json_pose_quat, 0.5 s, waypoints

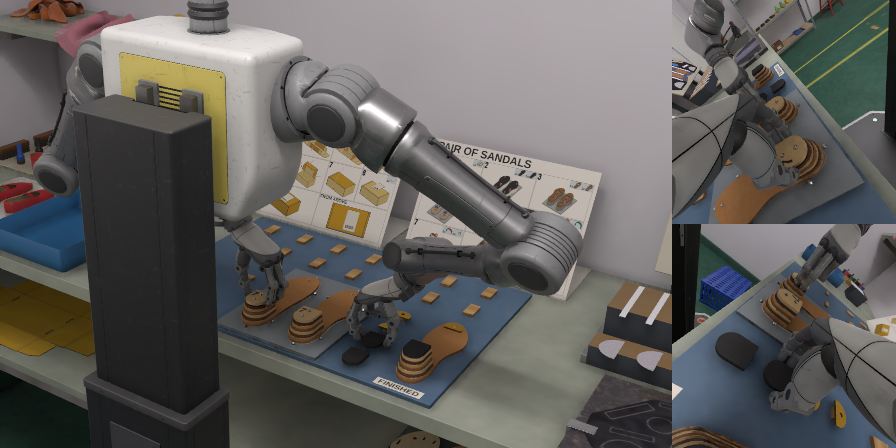R 315 -185 29, 0 0 -100, 0 100 0, 46, tips 13 19 134, 26 81 135, 6 81 135, -11 44 71. L 266 62 72, -2 -2 -100, 0 100 -2, 44, tips 13 -19 134, 26 -79 136, 7 -80 136, -11 -47 60. Base. Camera -1088 -947 989, 78 48 -41, 53 -85 3
{"right": {"position": [0.315, -0.185, 0.029], "rotation": [0.000, 0.000, -1.000, -0.001], "gripper": 0.046, "thumb": [0.013, 0.019, 0.134], "index": [0.026, 0.081, 0.135], "middle": [0.006, 0.081, 0.135], "ring": [-0.011, 0.044, 0.071]}, "left": {"position": [0.266, 0.062, 0.072], "rotation": [0.008, 0.000, -1.000, 0.008], "gripper": 0.044, "thumb": [0.013, -0.019, 0.134], "index": [0.026, -0.079, 0.136], "middle": [0.007, -0.080, 0.136], "ring": [-0.011, -0.047, 0.060]}, "base": [0.000, 0.000, 0.000]}

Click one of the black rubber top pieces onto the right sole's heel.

{"right": {"position": [0.316, -0.185, 0.028], "gripper": 0.039, "thumb": [0.014, 0.020, 0.134], "index": [0.026, 0.074, 0.135], "middle": [0.007, 0.077, 0.135]}, "left": {"position": [0.304, 0.099, 0.107], "gripper": 0.075, "thumb": [0.011, -0.005, 0.134], "index": [0.026, -0.096, 0.136], "middle": [0.007, -0.097, 0.136], "ring": [-0.011, -0.044, 0.070]}}
